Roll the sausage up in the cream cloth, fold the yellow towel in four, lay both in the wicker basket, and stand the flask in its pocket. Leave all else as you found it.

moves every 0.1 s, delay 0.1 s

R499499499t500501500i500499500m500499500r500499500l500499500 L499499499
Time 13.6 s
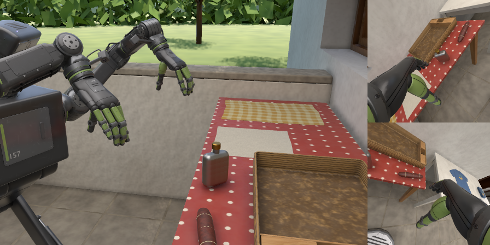C519 R452574447501600500582499443096t515488623i521606624m504606625r487607622l472604602e386545401 L490570537501600500418501557096t515512623i521394624m504394625r487393622l472396602e430553608

R507501497500497500500t500512501i500488501m500488500r500488500l500491505
R518504494500493500500t500511501i500487501l500492504
R531508490500489500500t500515501i500487501m500488500r500489500
R541511486500486499500t500502500i500499500m500499500r500494500l501494502
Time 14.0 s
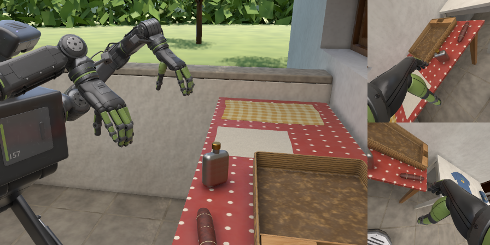C519 R457576445500600500586500449081t515498624i521594625m504596625r487596622l472596607e387547401 L490570537501600500418501557096t515512623i521394624m504394625r487393622l472396602e430553608

R546512485500484499500t500515501i500493501m500496500r500494500l500496502
R547512485500483499500t500504500i500497500m500495500l500497501
R547513485499482498500m500495500r500497500
R546515485499482498500i500499499m500496500
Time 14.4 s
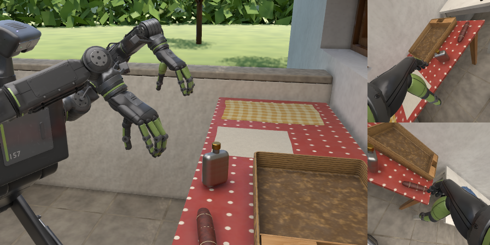C519 R477581439501600500596499471065t515509625i521588626m504590625r488589622l473590609e393555402 L490570537501600500418501557096t515512623i521394624m504394625r487393622l472396602e430553608

R544519486500484498500t501515499i500494500m500496500r500499500
R542524487500487499500t500501500i500500499m500499500
R538530488500491499500t500497500i500501500
R534535489m500501500
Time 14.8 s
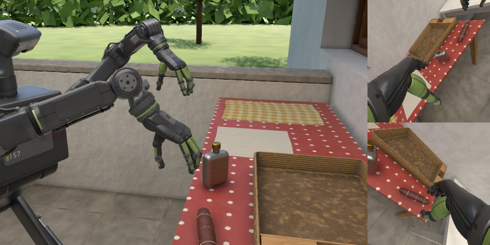C519 R496590433501600500600499493058t515513625i521585625m504587625r488588622l473590609e402563408 L490570537501600500418501557096t515512623i521394624m504394625r487393622l472396602e430553608

R529538491e515518520
R526540492e516517523
R521535493
R516528495
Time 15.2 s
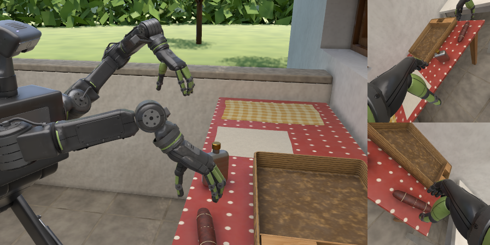C519 R509607429501600500600499495066t515507625i521587625m504587625r488588622l473590609e409571417 L490570537501600500418501557096t515512623i521394624m504394625r487393622l472396602e430553608

R510516497
hold
R499500499
hold
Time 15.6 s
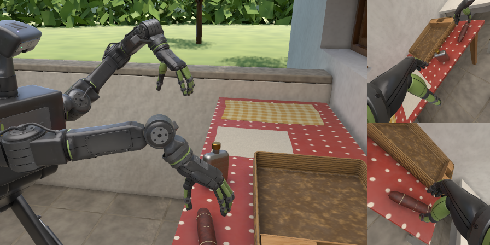C519 R513613428502600500600498494066t515507625i521587625m504587625r488588622l473590609e413576424 L490570537501600500418501557096t515512623i521394624m504394625r487393622l472396602e430553608

hold
hold
R498498500
R497497500
hold
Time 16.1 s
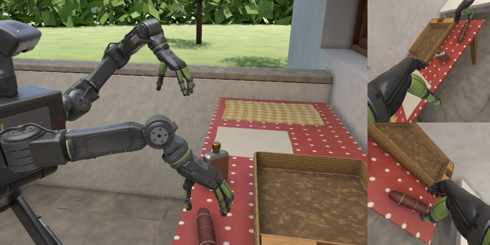C519 R513613428502600500600498494066t515507625i521587625m504587625r488588622l473590609e413576423 L490570537501600500418501557096t515512623i521394624m504394625r487393622l472396602e430553608

hold
hold
R500509501
R501520501
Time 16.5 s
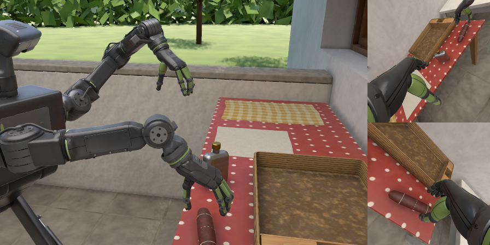C519 R513613428502600500600498494066t515507625i521587625m504587625r488588622l473590609e412576422 L490570537501600500418501557096t515512623i521394624m504394625r487393622l472396602e430553608

R501529501
R501531501
R501527501
R500520501
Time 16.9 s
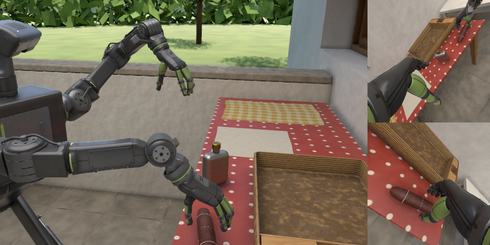C519 R514626429502600500600498494066t515507625i521587625m504587625r488588622l473590609e413582422 L490570537501600500418501557096t515512623i521394624m504394625r487393622l472396602e430553608

R499516500
R499515500
R499515500
R498513500
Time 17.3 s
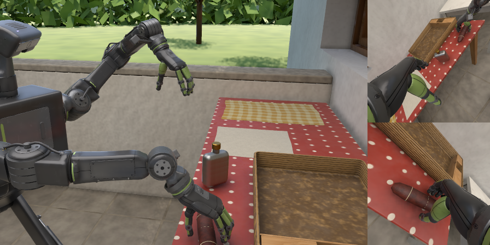C519 R514634429502600500600498494066t515507625i521587625m504587625r488588622l473590609e413586423 L490570537501600500418501557096t515512623i521394624m504394625r487393622l472396602e430553608

hold
R498505499
hold
hold
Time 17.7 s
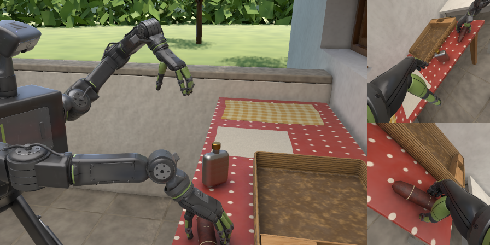C519 R514635429502600500600498494065t515507625i521587625m504587625r488588622l473590609e413587423 L490570537501600500418501557096t515512623i521394624m504394625r487393622l472396602e430553608

R499499499t500504500i500495500m500495500r500495500l500494500
R499494499
R500493499t500504500m500495500r500495500l500495500
R499495500t500504500i500495500m500495500r500495500l500495500
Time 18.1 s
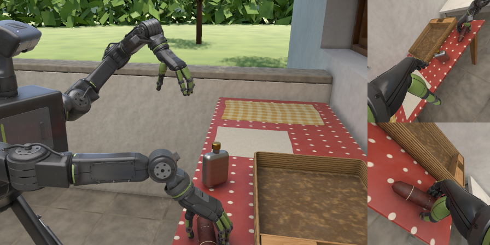C519 R514634429502600500600498494058t515511625i521583625m504583625r488584622l473584609e413587423 L490570537501600500418501557096t515512623i521394624m504394625r487393622l472396602e430553608

Rt500504500i500495500m500495500r500495500l500495500
Rt500504500i500495500m500495500r500495500l500495500
Rt500504500i500495500m500495500r500495500l500495500
Rt500504500i500495500m500495500r500495500l500495500
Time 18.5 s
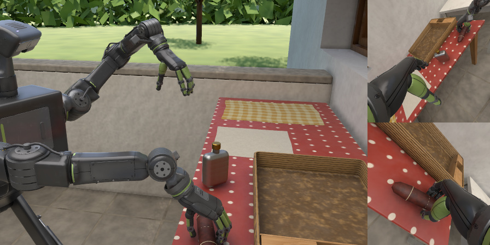C519 R514634429502600500600498494048t515515625i521578626m504578625r488578622l473578609e413586422 L490570537501600500418501557096t515512623i521394624m504394625r487393622l472396602e430553608

Rt500504500i500495500m500495500r500495500l500495500
Rt500504500i500495500m500495500r500501500l500495500
Rt500499500i500495500m500499500l500495500
Rt500501500i500499500m500499500r500499500
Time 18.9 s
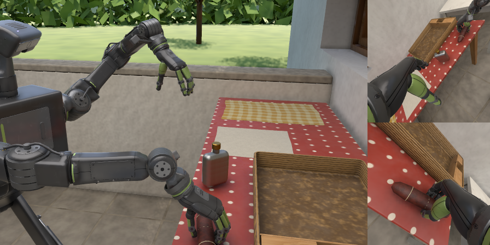C519 R514633429502600500600498494040t515517625i521572626m504573626r488575622l473572609e413586422 L490570537501600500418501557096t515512623i521394624m504394625r487393622l472396602e430553608

Rt500508499i500497499m500498499r500499500
Rt501516497i500494498m500496498r500498500
Rt501520496i500492498m500495498r500497499
Rt501518496i500492498l500499500
Ri500490498m500494499
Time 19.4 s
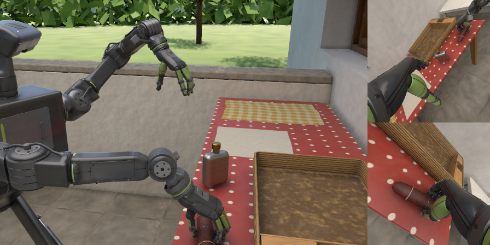C519 R514634429502600500600498494037t516520624i521571625m504572625r488574622l473569609e413586422 L490570537501600500418501557096t515512623i521394624m504394625r487393622l472396602e430553608

Rm500493499l500498500
hold
hold
R497485500
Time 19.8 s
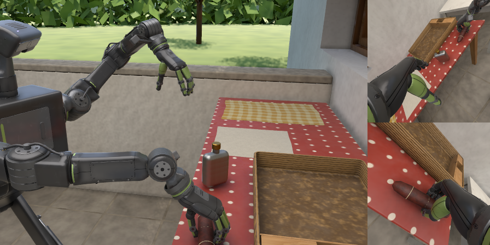C519 R514634429502600500600498494035t516521624i521570625m504571625r488573621l472568609e413586422 L490570537501600500418501557096t515512623i521394624m504394625r487393622l472396602e430553608

R496471500500501500500
R494459499500503499500
R491455500500503499500
R485456497500505500500
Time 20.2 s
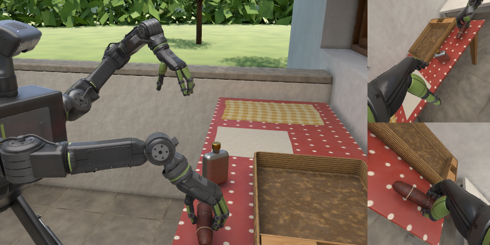C519 R513621429503600500600497492035t516521624i521570625m504571625r488573621l472568609e412581420 L490570537501600500418501557096t515512623i521394624m504394625r487393622l472396602e430553608

R477460494500507501500t499516496i499491498m500495498l501498500
R466468489500511500500
R456475486500516500500
R450481484500518500500
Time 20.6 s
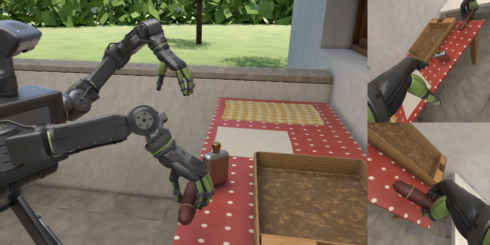C519 R502606426503600499598497479035t516521624i521570625m504571625r488573621l473567609e405571410 L490570537501600500418501557096t515512623i521394624m504394625r487393622l472396602e430553608

R449484483501517500500
R449486483501517501500
R451486484500516501500
R459487487500514501500t498516497m501495499r500499500
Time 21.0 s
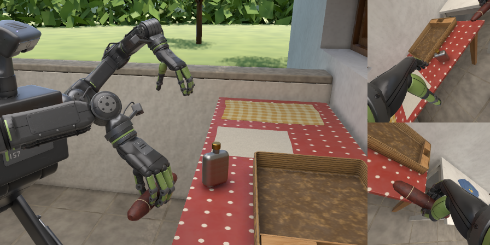C519 R480600419503600499589497454035t516521624i521570625m504571625r488573621l473567609e391563395 L490570537501600500418501557096t515512623i521394624m504394625r487393622l472396602e430553608

R469490490500510501500
R483495495500506501500
R494498498
hold
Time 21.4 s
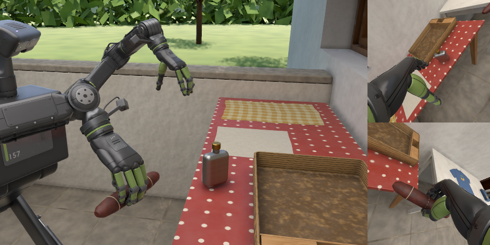C519 R469597415503600498582497443035t515521624i521570625m504571625r488573621l473567609e382559390 L490570537501600500418501557096t515512623i521394624m504394625r487393622l472396602e430553608

hold
R499498500
R498494500e501497500 L498494499e500496500
R499486500e500489500 L499486500e500488500
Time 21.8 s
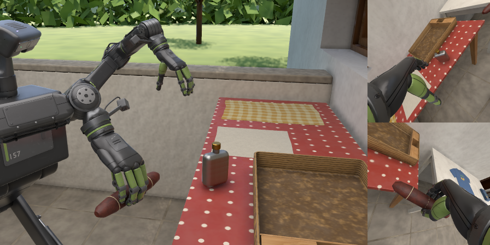C519 R469597415502600498582497443035t515521624i521570625m504571625r488573621l473567609e382559390 L490570537501600500418501557096t515512623i521394624m504394625r487393622l472396602e430553608

R499478499e500481500 L499478500e500481500
R499473499e500477501 L499474500e500477499
R499474500e500477501 L499475499e500477499
R499477500e500479501 L498477499e500479500
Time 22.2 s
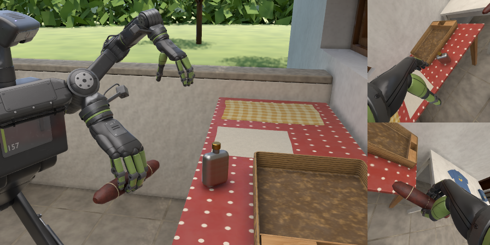C519 R469588415502600498582497443035t515521624i521570625m504571625r488573621l473567609e382552390 L490561537501600500418501557096t515512623i521394624m504394625r487393622l472396602e430545607

R499479500e500480500 L498479500e500481501
R498479500e500479500 L499479500e500480501
R498479500e500479500 L499480499e501480501
R499484500l499499500e500482499 L498484499e501484502
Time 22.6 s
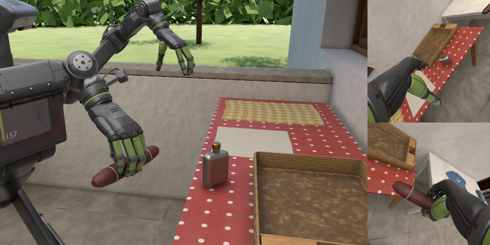C519 R469579415502600498582497443035t515521624i521570625m504571625r488573621l473567609e382543390 L490552537501600500418501557096t515512623i521394624m504394625r487393622l472396602e430536607

R499492500 L498492500
hold
R498499499
hold
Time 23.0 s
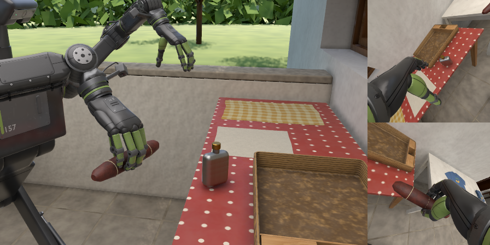C519 R470577415502600498582497443035t515521624i521570625m504571625r488573621l472567609e382538390 L490549537501600500418501557096t515512623i521394624m504394625r487393622l472396602e430532608

hold
hold
B501503501
B502509504
B503515507
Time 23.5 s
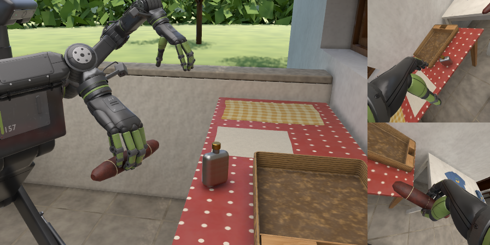C519 R470576415502600498582497443035t515521624i521570625m504571625r488573621l472567609e383538390 L490549537501600500418501557096t515512623i521394624m504394625r487393622l472396602e430532608

B504522510
B506528513
B507534516
B508539518
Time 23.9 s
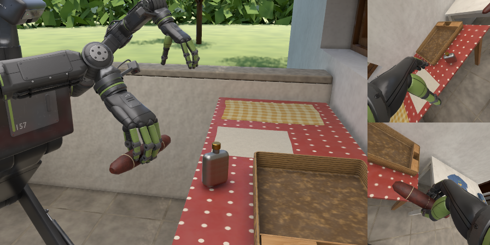C519 R478576425502600498584497445035t515521624i521570625m504571625r488573621l472568609e392538397 L495549547501600500416501555096t515512623i521394624m504394625r487393622l472396602e434532616

B508543520
B509547522
Rr500498500l501499499 B510552525
B511556526
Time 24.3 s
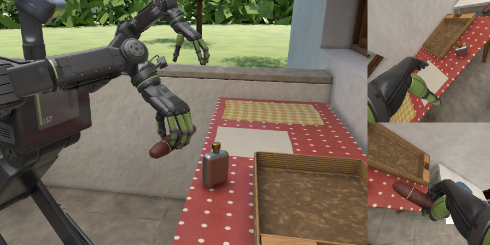C519 R496576445502600498587497451035t515521624i521570625m504571625r488573621l472568609e412538412 L506549568501600500413501549096t515512623i521394624m504394625r487393622l472396602e440532633

B511558527
B511560528
B512562529
B512563529
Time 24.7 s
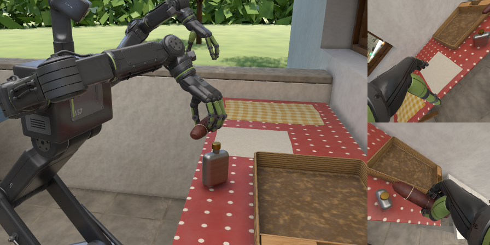C519 R518576474502600499591497458035t515521624i521570625m504571625r487572621l473567609e437538435 L518549598501600500409501542096t515512623i521394624m504394625r487393622l472396602e447532657

B512563529
B512563529
B512562529
B511560528
